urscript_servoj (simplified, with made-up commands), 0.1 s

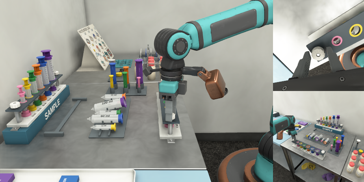R joints -3 -3 105 0 78 -136, 626 31 83, 1 0 -100, -66 -76 0, 38. Camera 941 641 430, -29 -88 -36, -94 33 -4
servoj([-0.0562, -0.0488, 1.8239, -0.0013, 1.3586, -2.3709])
rq_move(166)

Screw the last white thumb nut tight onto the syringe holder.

rq_move(192)
